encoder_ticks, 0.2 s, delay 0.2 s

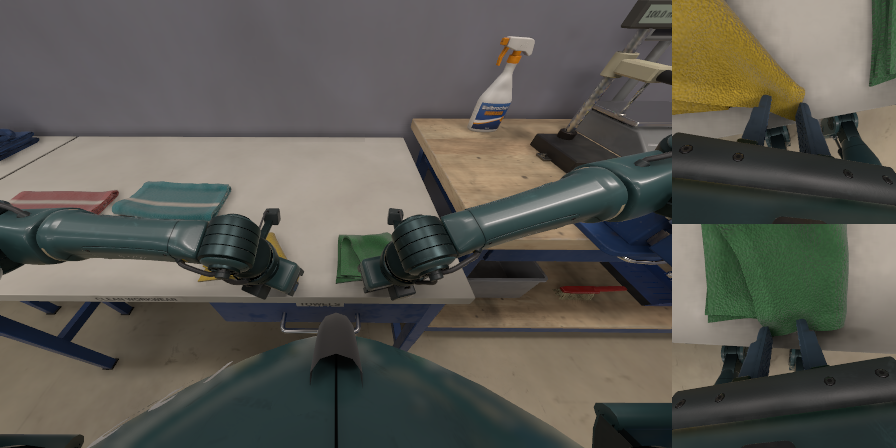R joints 96 35 -111 135 -117 73 91, 345 -91 840, 29 8 -95, 24 -97 0, 29. L joints 79 44 -94 136 -121 82 71, 347 106 839, 28 -12 -95, -39 -92 0, 30. Torso joints 326. Base. Head 0 46. Camera 110 0 1255, 70 0 -72, 0 -100 0
3145,2451,786,3581,719,2883,3084,29,2942,2552,980,3597,669,2976,2858,30,326,0,0,2048,2048,2569

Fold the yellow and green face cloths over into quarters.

3140,2451,783,3578,715,2879,3082,30,2936,2552,975,3593,661,2972,2857,30,326,0,0,2048,2047,2569
